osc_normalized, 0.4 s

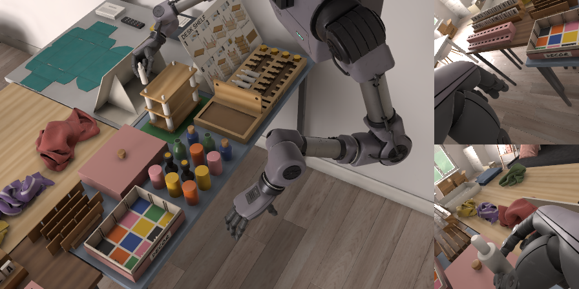R 439 -475 270, 26 80 -53, 90 -40 -15, 7, tips 14 32 124, 22 63 125, 5 45 63, -12 42 56, -28 40 51. L 333 300 322, -6 7 -100, -99 13 7, 96, tips 15 12 123, 26 -105 124, 5 -106 125, -16 -106 122, -40 -102 103. Base. Camera 564 931 1377, -17 -65 -75, -93 35 -9

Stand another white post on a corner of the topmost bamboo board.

[0.032, 0.003, -0.148, -0.006, -0.051, 0.007, 1.00, 0.009, -0.023, 0.010, 0.003, 0.013, 0.011, 0.000, 0.000, 0.000, -0.001, 0.006, 0.001, 0.000, 0.000, 0.000, 0.000, 0.000, 0.000, 0.000, 0.000, 0.000, -1.00, 0.000, 0.000, 0.000, 0.000, 0.000, 0.000, 0.000, 0.000, 0.000, 0.000, 0.000, 0.000, 0.000, 0.000, 0.000, 0.000, 0.000, 0.000]
